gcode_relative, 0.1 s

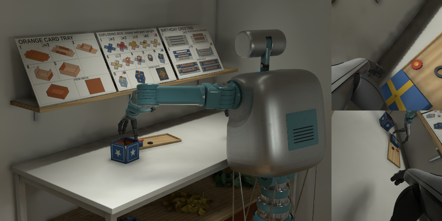R 416 -165 124, 14 -12 -98, 43 90 -5, 96, tips 15 -27 114, 21 121 115, 4 121 115. L 580 402 57, 0 0 -100, -100 -2 0, 96, tips 15 18 120, 21 -112 121, 4 -112 122. Base. Camera -1413 1514 740, 81 -54 -24, -55 -83 1

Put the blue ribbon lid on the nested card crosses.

T2 G91 G1 X-0.1 Y0.1 Z-4.6
